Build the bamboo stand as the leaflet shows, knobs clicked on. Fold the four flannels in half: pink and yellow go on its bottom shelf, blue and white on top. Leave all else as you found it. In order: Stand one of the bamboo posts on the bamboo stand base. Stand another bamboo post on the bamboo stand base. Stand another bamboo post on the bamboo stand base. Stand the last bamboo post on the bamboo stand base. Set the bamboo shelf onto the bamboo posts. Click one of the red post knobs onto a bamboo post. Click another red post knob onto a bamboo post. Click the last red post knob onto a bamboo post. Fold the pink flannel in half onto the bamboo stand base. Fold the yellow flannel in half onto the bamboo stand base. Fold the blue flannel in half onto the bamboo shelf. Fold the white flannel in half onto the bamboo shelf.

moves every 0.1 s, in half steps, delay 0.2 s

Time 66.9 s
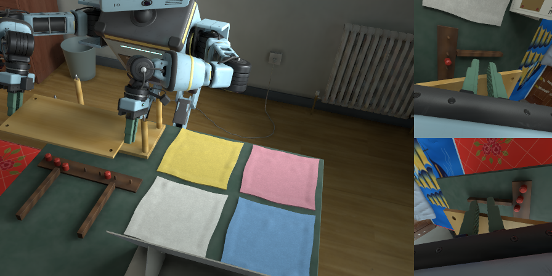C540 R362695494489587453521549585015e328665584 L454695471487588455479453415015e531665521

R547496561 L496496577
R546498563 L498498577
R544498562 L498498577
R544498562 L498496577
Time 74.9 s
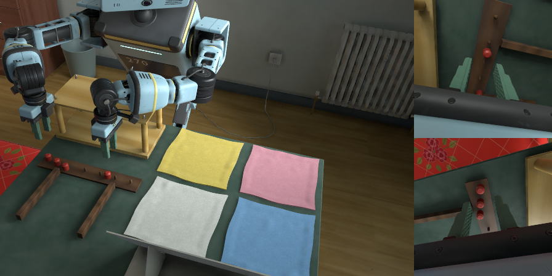C540 R377724497499600497527503596039e343677568 L433724480499600498474498403038e500677518

R502534490 L489534492
R501514496 L495514497500500500500
R500504500
hold
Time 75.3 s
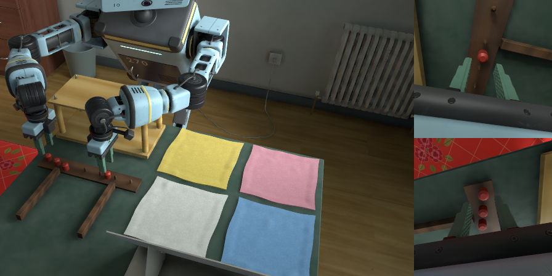C540 R377733495499600499527501596039e346681566 L430733478499600501474501403038e495682518

hold
R500506500 L502506498
R500514500 L500514498
R500524500 L500526500
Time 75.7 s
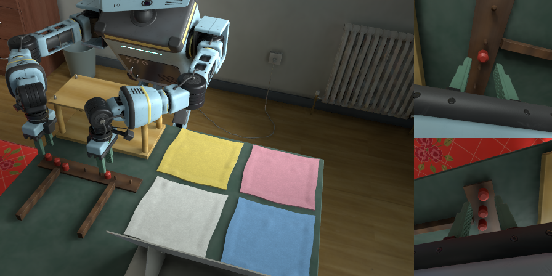C540 R377733495499600499527501596039e345682566 L430733478499600501474500403038e495682518

R500532500 L500532500
R500536500 L500536500
R500536502 L500536500
R500528502 L500528500
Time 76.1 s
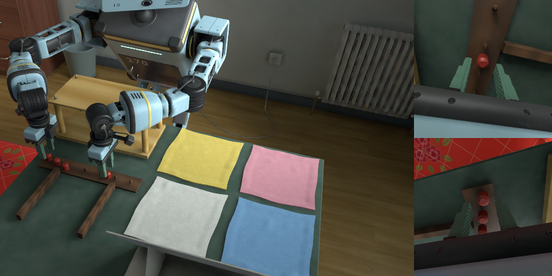C540 R377739495499600499527501596039e345685566 L430739477499600501474501403038e496685518

R500518500 L500518500
R500508500
hold
hold
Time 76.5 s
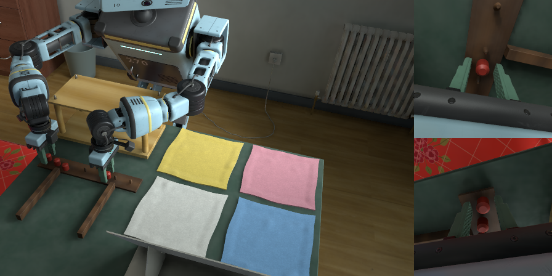C540 R377744495499600499527501596039e345687566 L430744478499600501474501403038e495688519

R500500500500500500462 L500500500500500500462
hold
hold
hold
hold
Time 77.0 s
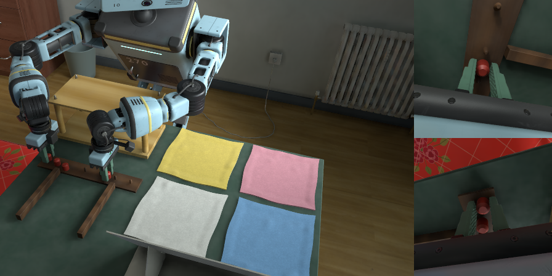C540 R377744495499600499527501596021e345687566 L430744477499600501474500403020e495688519

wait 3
R500492500 L500492500
R500480502 L502480500
R501460504 L502460502
R501446504e498468500 L501446506
R501432506e498460500 L502434509
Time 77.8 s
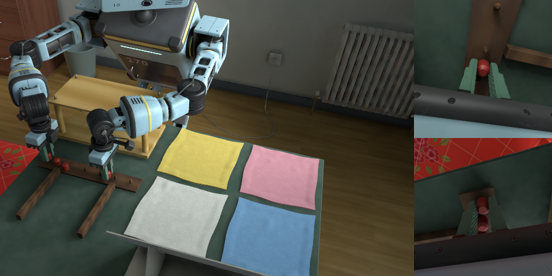C540 R377741496499600499527501596021e345685567 L431741478500600501474500403020e496686518

R502426511e495462505 L506428511
R503420515e492462509 L511420517
R505414517e494458507 L514414521e518452500
R504412521e496456507 L515412524e518450502
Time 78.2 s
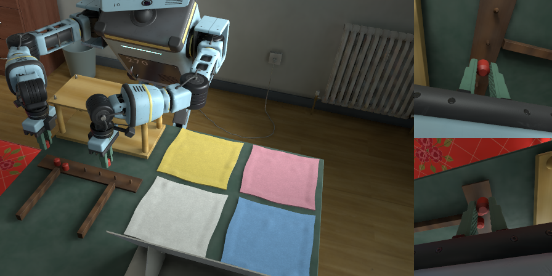C540 R377726497499600499527501596021e344677568 L431726480499600500474500403020e499678518

R501410523e498456510 L515410526e518450504
R501412525e498458510 L517412528e512472502
R503416527e499458514 L518418530e517458506
R506434540e487454522 L526438540500498498500e535444509
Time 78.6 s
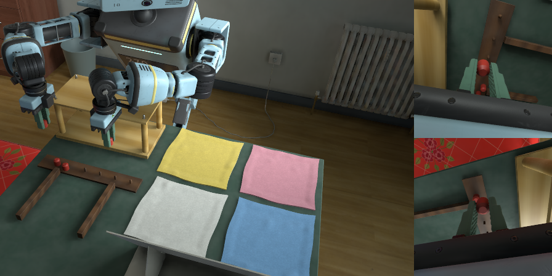C540 R378706502499600499527502596021e343667570 L435706485499600500474500403020e502669519

R509454557e475462534 L534454554e549450508
R514474572500500498500e463478539 L541474568e562464507
R515494585e456496542 L547494577e572480507
R516502591e456502544 L550502582e570486508
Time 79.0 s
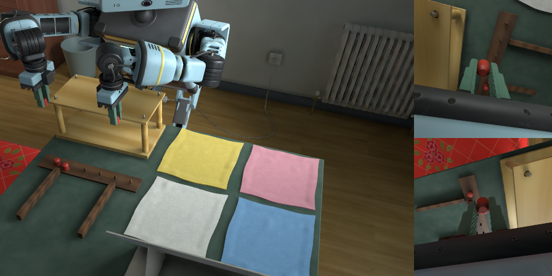C540 R380693515499600498527502596021e337660576 L442693497500600499475499403020e513658520

R516502591e460502543 L550502584502498500500
R516500591e465502542 L550502584
R518500592e469498541 L548500584
R518502592 L548500582
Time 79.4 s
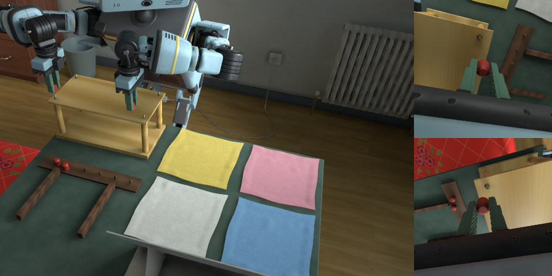C540 R382693532500600498527502596021e328660586 L451693513499600499476499403020e527656523

R516502589 L547502579
R516508581 L540508574
R516514571 L533512568
R514518558 L523518558
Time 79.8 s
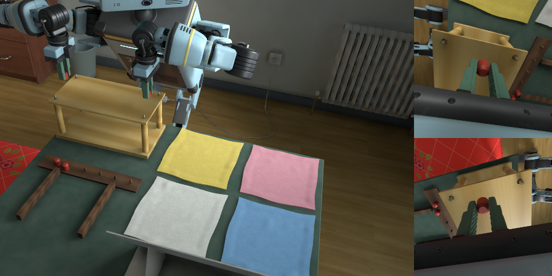C540 R385694552500600499527502596021e323660594 L461694531499600499476499403020e537656525

R513520548e490500518 L515520546
R510516533 L510518531
R506510520 L506510520
L502504511
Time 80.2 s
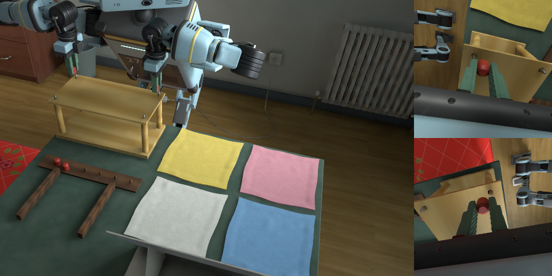C540 R388698564500600499527501596021e320660598 L466697542499600499476499403020e540656526

R502502502
hold
hold
hold
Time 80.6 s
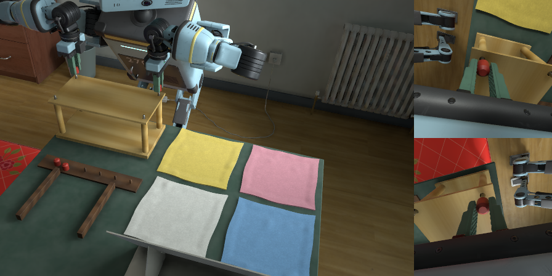C540 R389699566500600499527501596021e320660598 L466698544499600500476500403020e540656526

L500502500500498500500
L500506502
L500508502
L500508502498498500500
L500508502e504496501
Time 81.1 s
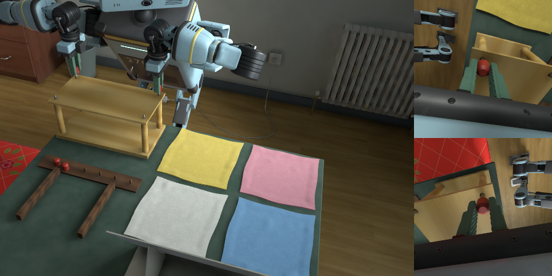C540 R389699566500600499527501596021e320660598 L466699544499600500477499403020e540657526

L500508500500500500500
L500508500
L500510500
L500510500
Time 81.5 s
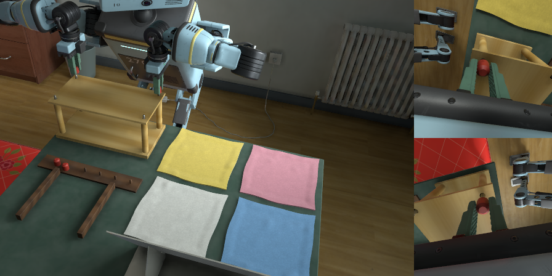C540 R389699566500600499527501596021e320660598 L466701545500600499477499403020e540657526

L500508500
L500508500
L500510500
L500510500
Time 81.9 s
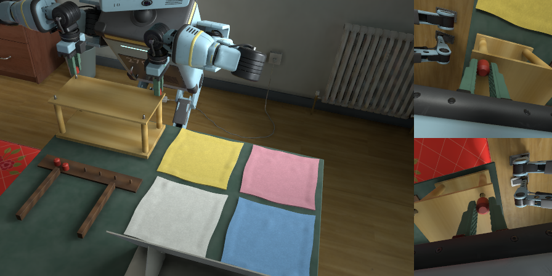C540 R389699566500600499527501596021e320660598 L466703545499600499477499403020e540658526

L500508500
L500510500
L500512500
L500514500
hold
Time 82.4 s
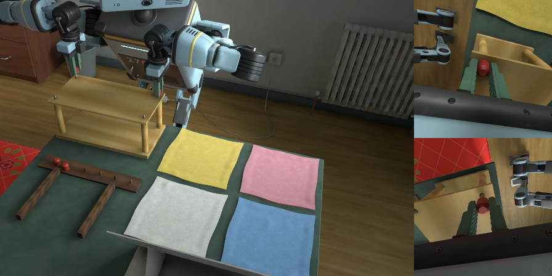C540 R389699566500600499527501596021e320660598 L466704545499600499477499403020e540658525

hold
L500508500
L500504498
L500500498
L500498500
L500496500
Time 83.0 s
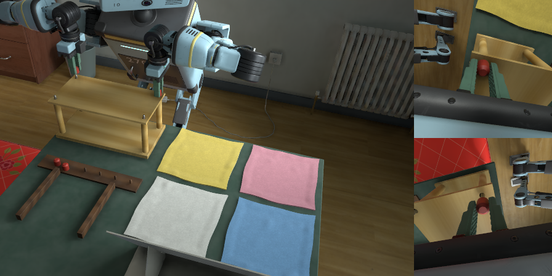C540 R389699566500600499527501596021e320660598 L466704545500600499477499403020e540659525

hold
hold
hold
hold
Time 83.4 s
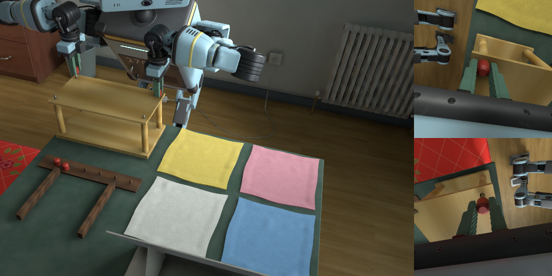C540 R389699565500600499527501596021e320660598 L466704544499600499477499403020e540658525

R500502500
R498504500
R498506502
R498506502498500502500
R498508502
R500508502
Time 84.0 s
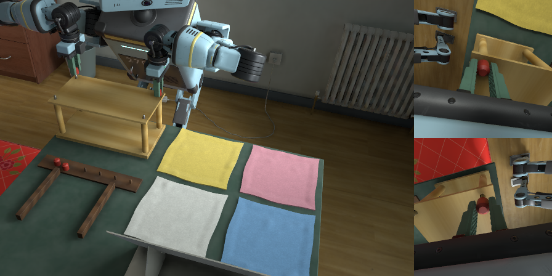C540 R388700566500600499527501596021e320661598 L466703544499600499477499403020e540658525

R500508500
R500508500
R500508500
R500508500
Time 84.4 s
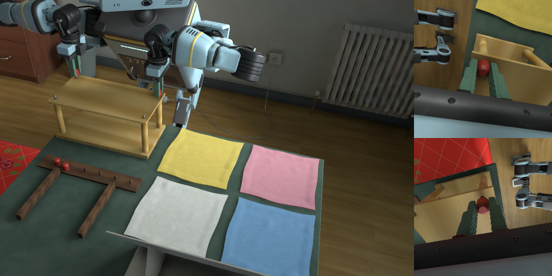C540 R388702566499600498527502596021e320662598 L466703544499600499477499403020e540658525

R500508500
R500508500
R500508500
R500508500
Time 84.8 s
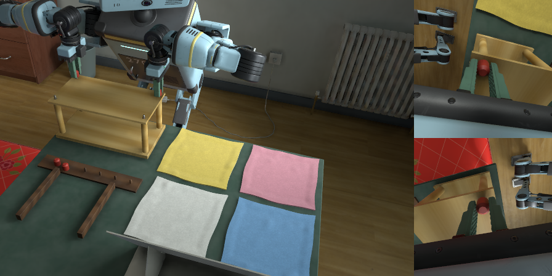C540 R388703566499600498527502596021e319663598 L466703544499600499477499403020e540658525

R500508500
R500508502
R500510502
R498512500
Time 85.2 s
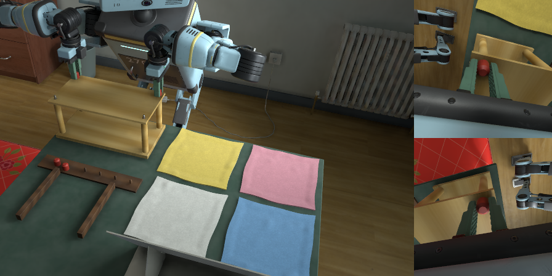C540 R388704566499600498527502596021e319663598 L466703545499600499477499403020e540658525

R498514500
hold
hold
R500500500
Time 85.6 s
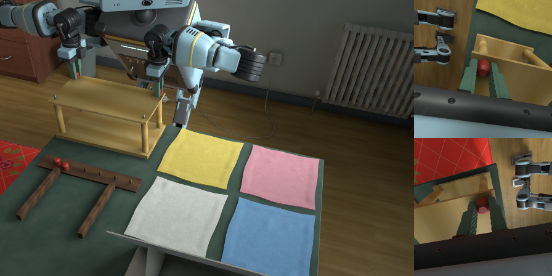C540 R388705566499600498527502596021e319664598 L466704545499600499477499403020e540658525

hold
L500500500
R500500500
hold
hold
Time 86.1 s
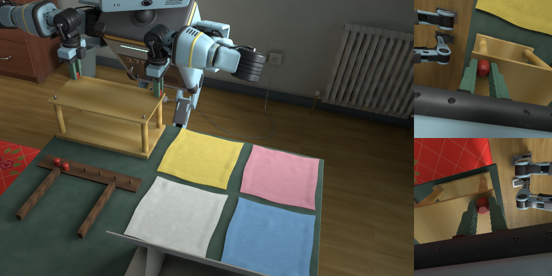C540 R388705566499600498527502596021e319664598 L466704545499600499477499403020e540658525

R500498500 L500500500
L500502500
R500496500
hold
R500498500
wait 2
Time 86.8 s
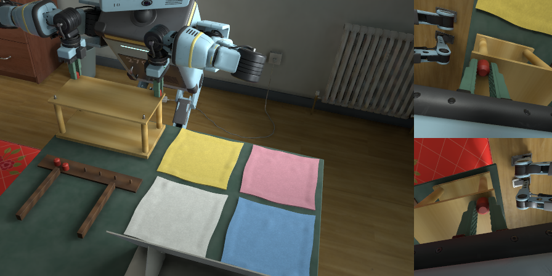C540 R388704566499600498527502596021e319664598 L466704545499600499477499403020e540659525

R500500500
R500502500
hold
hold
R500500500500500500520 L500502500500500500520
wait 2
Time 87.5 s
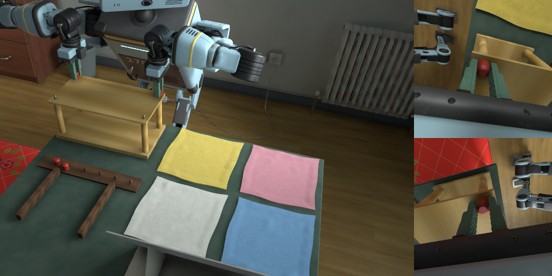C540 R388705566499600498527502596027e319664598 L466704545499600499477499403028e540659525

hold
hold
hold
R500492500 L500490500
R500480500 L500480500
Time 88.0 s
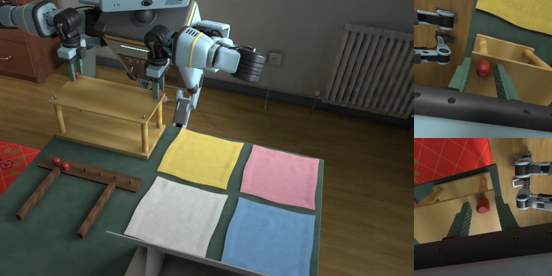C540 R388705566499600498527502596041e319664598 L466704545499600499477499403040e540659525

R500464498 L502468498
R500454490 L507460495500500500503
R502458472 L521466486
R504470452 L540482476500502500506
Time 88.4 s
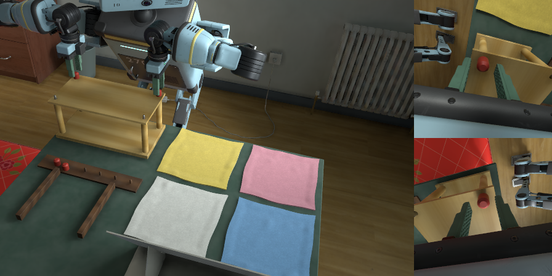C540 R388698565499600498527502596041e320661598 L467698544499600499477499403042e540656526

R505486429e524492464 L561500464
R506496411e529494457 L572512458502502500505
R506500405e535498452 L577518455
R506502405e537502450 L579520455500502500504
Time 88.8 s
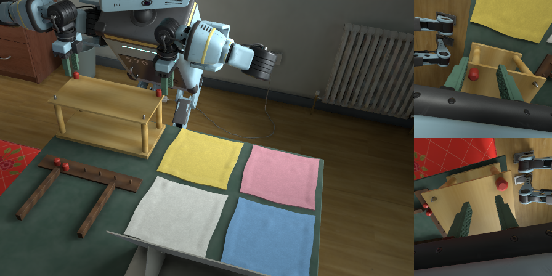C540 R389693550499600499527501596041e326659590 L479697537499600499476499403053e553661531

R506500405e539504451 L579520455
R506500405e543502452 L579520455500502498505
R506502405500500500500e546498455 L577520455
R506502405 L577520455500502500505
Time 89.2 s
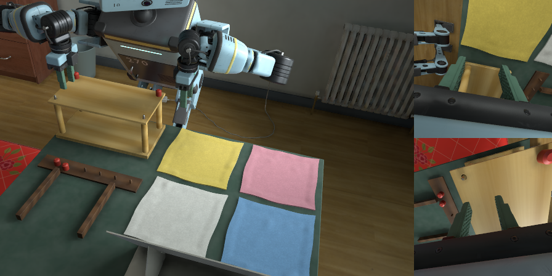C540 R391693530499600499527501596041e335659579 L496701528499600500475500403062e569669541

R506502405 L579518455
R507504407 L577518455500502500503
R506514413 L565516461
R504530423 L551514470
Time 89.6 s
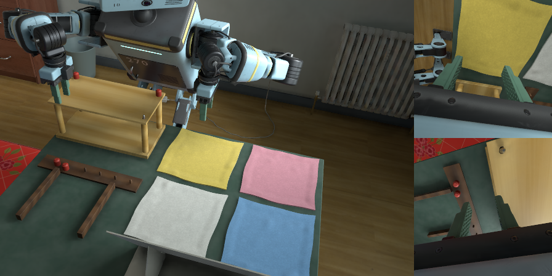C540 R392693510500600500527500596041e347659569 L514705518499600500474500404070e579675551

R502554439e539522471 L530508482
R502574453e525528479 L514502493
R502584462 L505500497
R503588464 L500500498
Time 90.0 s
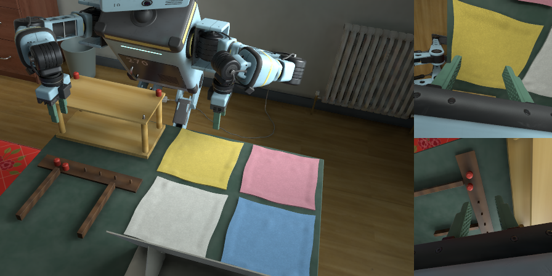C540 R393704496499600500527501596041e357664562 L522707514499600500473500404070e582677554

R501588465
R503586468
R502580472
R501572478
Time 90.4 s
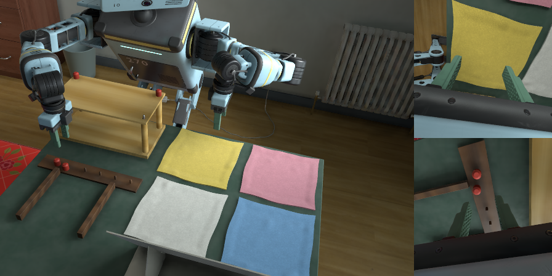C540 R394723488500600499527501596041e361674558 L522707513500600500473500404070e582677554

R501562486e513526495
R501552494
R500544498
R500540500
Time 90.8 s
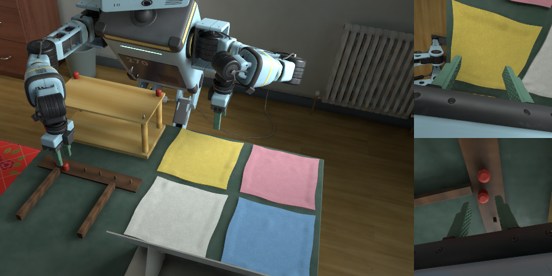C540 R394737485499600499527501596041e365681557 L522707513500600500473500404070e582676555

R500528500
R500518500
hold
hold
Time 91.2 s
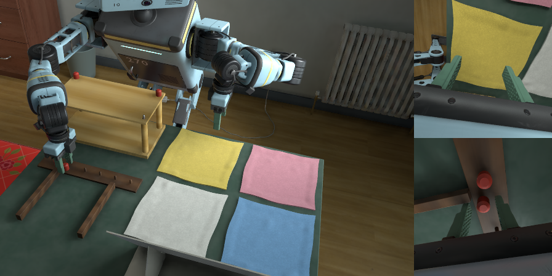C540 R394743485499600499527501596041e365685557 L522707513500600500473500404070e582677555

R500500500
hold
R500500500500500500460
hold
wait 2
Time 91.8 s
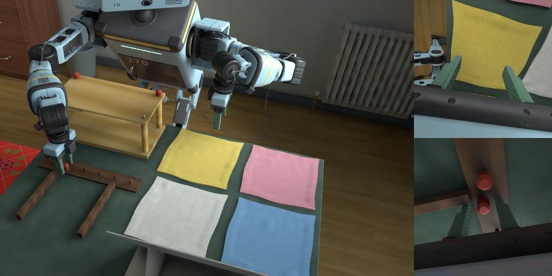C540 R394744485499600499527501596025e365685557 L522707513500600500473500404070e582677555

hold
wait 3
R500492500
R500482502
R500464502
